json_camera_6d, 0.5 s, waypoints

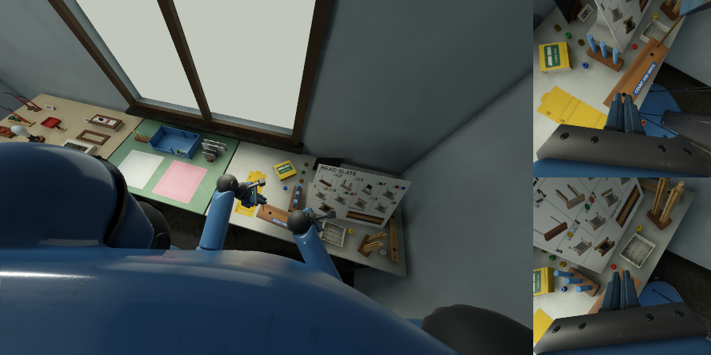R 214 187 749, 50 21 84, 39 81 -43, 6. L -17 105 796, 55 36 76, 6 88 -47, 6. Base. Camera 974, 0 -50 -87
{"right": {"position": [0.214, 0.187, 0.749], "rotation": [0.771, -0.548, -0.323, 0.395, 0.810, -0.434], "gripper": 0.006}, "left": {"position": [-0.017, 0.105, 0.796], "rotation": [0.836, -0.303, -0.458, 0.064, 0.882, -0.467], "gripper": 0.006}, "base": [0.000, 0.000, 0.000]}

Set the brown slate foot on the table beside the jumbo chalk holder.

{"right": {"position": [0.216, 0.207, 0.802], "rotation": [0.778, -0.557, -0.289, 0.401, 0.795, -0.455], "gripper": 0.000}, "left": {"position": [-0.013, 0.125, 0.851], "rotation": [0.844, -0.312, -0.436, 0.063, 0.865, -0.497], "gripper": 0.000}, "base": [0.000, 0.000, 0.000]}
